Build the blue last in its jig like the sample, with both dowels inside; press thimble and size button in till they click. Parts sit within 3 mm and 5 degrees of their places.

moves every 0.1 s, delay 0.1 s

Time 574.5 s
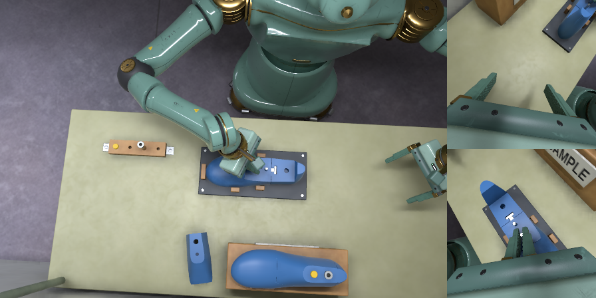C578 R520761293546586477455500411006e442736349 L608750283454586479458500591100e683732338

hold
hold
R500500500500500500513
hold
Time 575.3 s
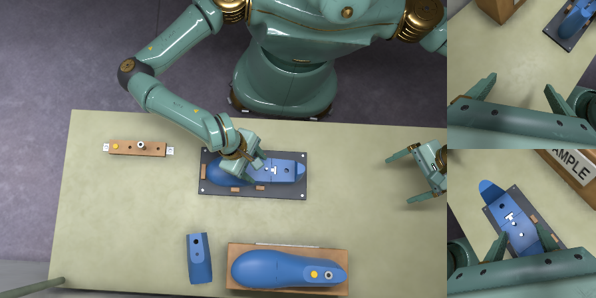C578 R520760292546586476454500411074e442736349 L608750283454586479458500591100e683732338

R485482481499513500500 L500499501
R478488472499516499500
R475494469499518499500
R474499467499519499500
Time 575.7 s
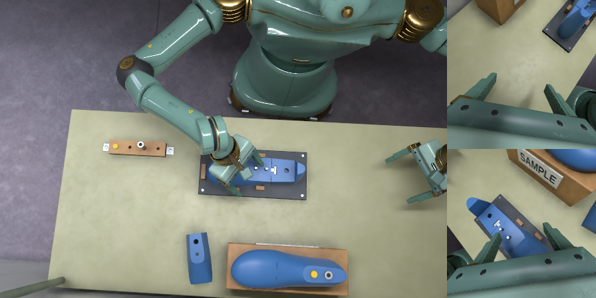C578 R512754282540585466435500424087e442733349 L608750283454586479458500591100e683732338

R473501467499519500500
R473502467499518500500
R473502467499518500500
R473503467498519499500
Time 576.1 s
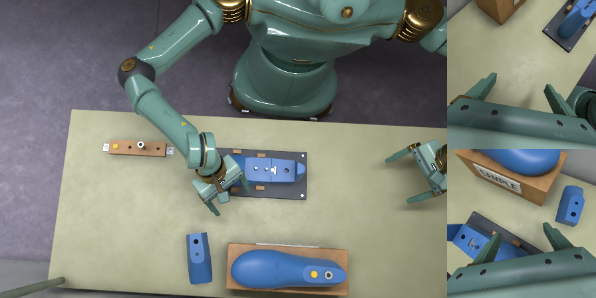C578 R500755267530585456418500443087e444732347 L608750283454586479458501591100e683732338

R473504468498519499500
R473505468499519500500
R473505468499519500500
R474505469499518500500
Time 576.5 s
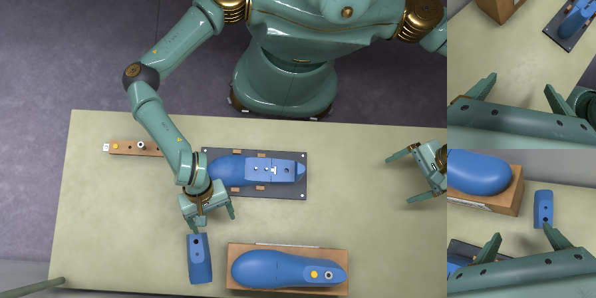C578 R490757255519584449406500465087e446733344 L608750283454586479458501591100e683732338

R476506472498517500500
R481504477498513500500
R487503485499509500500
R492501492499506500500
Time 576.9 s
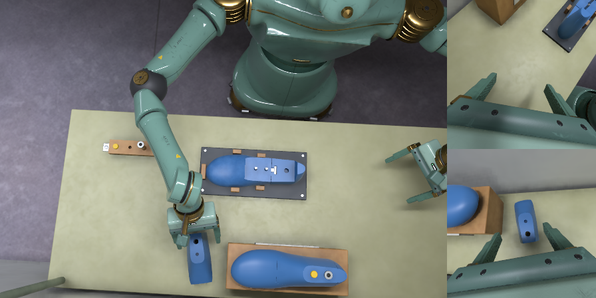C578 R481760243508583445401501487087e452732339 L608750283454586479458501591100e683732338

R497500497
hold
hold
R500501500
R500507497
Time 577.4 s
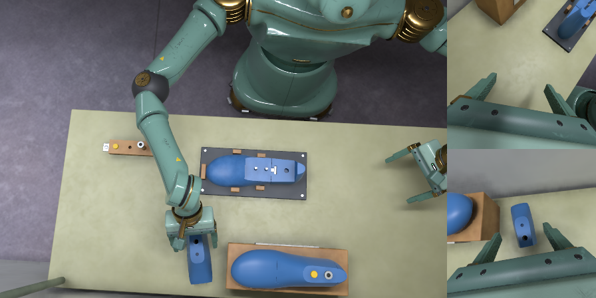C578 R480760242506583444401501489087e452733339 L608750283454586479458500591100e683732338

R501515493500499500500
R501522489
R501527488
R500525490
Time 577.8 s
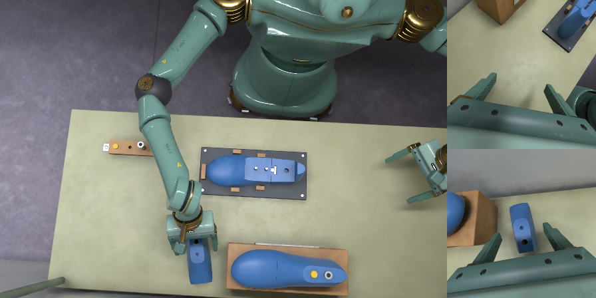C578 R480767239507583445401501488087e455737337 L608750283454586479458500591100e683732338

R500521494
R500515498
R500512501
R500506501
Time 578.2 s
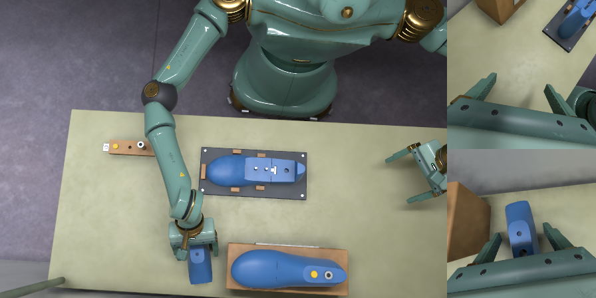C578 R480776237507583444401501488087e457741336 L608750283454586479458500591100e683732338

hold
hold
R500499501500500500460
R500499501500499500460
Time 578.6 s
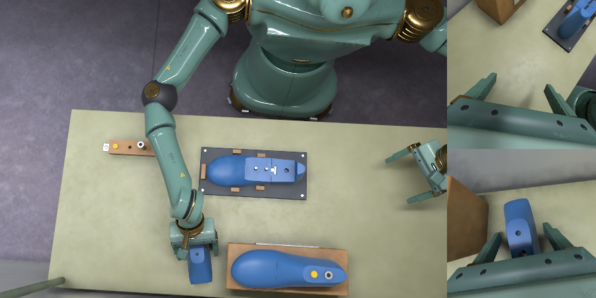C578 R480777237507583444401501488087e457741336 L608750283454586479458500591100e683732338

R500499501500499500460
R500499500500500500490
R500499500500500501490
R500499501500500501490
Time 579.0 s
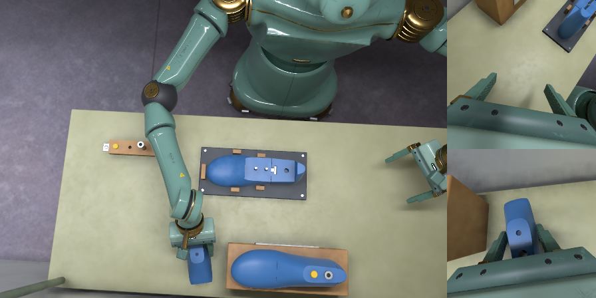C578 R480777237507583444401501488060e457741336 L608750283454586479458500591100e683732338

R500499501
hold
hold
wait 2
R500491502500502500500
